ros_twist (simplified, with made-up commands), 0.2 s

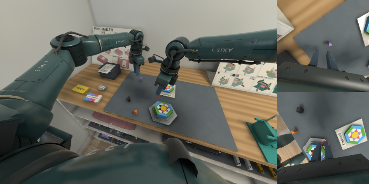R 444 36 101, 3 13 -99, 98 -19 0, 13. L 602 210 77, 0 0 -100, -69 -73 0, 24. Base. Camera 106 26 417, 67 23 -70, 33 -95 0

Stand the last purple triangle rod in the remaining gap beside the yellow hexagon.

right_twist: {linear: {x: -0.130, y: -0.066, z: -0.011}, angular: {x: 0.01, y: 0.00, z: 0.56}}
right_gripper: {position: 0.011}
left_twist: {linear: {x: 0.001, y: -0.119, z: -0.044}, angular: {x: 0.00, y: 0.00, z: 0.00}}
left_gripper: {position: 0.024}
cmd_vel: {linear: {x: 0.000, y: 0.000}, angular: {z: 0.00}}
